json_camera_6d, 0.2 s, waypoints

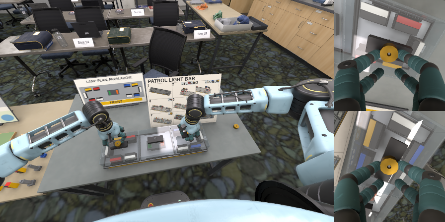R 103 117 624, 0 61 79, 57 65 -50, 24, tips 18 -20 132, 19 20 132, -19 17 131, -19 -18 131. L -247 141 604, 0 61 79, -90 35 -27, 24, tips 19 19 132, 19 -21 132, -19 -18 131, -19 18 131. Base. Camera 1530, 0 -61 -79
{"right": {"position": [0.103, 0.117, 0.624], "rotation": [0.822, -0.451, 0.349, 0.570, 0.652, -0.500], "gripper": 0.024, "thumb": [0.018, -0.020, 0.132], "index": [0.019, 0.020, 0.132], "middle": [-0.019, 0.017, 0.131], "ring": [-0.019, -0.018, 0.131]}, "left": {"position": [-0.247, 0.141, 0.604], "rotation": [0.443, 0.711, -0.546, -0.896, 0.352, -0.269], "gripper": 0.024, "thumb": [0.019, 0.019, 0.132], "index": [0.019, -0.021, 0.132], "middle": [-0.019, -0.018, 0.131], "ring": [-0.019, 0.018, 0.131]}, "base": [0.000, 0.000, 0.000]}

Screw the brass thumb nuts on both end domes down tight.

{"right": {"position": [0.103, 0.117, 0.624], "rotation": [0.846, -0.422, 0.327, 0.534, 0.670, -0.516], "gripper": 0.009, "thumb": [0.018, -0.016, 0.130], "index": [0.019, 0.014, 0.129], "middle": [-0.019, 0.013, 0.129], "ring": [-0.019, -0.015, 0.129]}, "left": {"position": [-0.246, 0.141, 0.604], "rotation": [0.399, 0.729, -0.556, -0.917, 0.318, -0.241], "gripper": 0.009, "thumb": [0.019, 0.016, 0.130], "index": [0.019, -0.013, 0.128], "middle": [-0.019, -0.014, 0.129], "ring": [-0.019, 0.013, 0.129]}, "base": [0.000, 0.000, 0.000]}
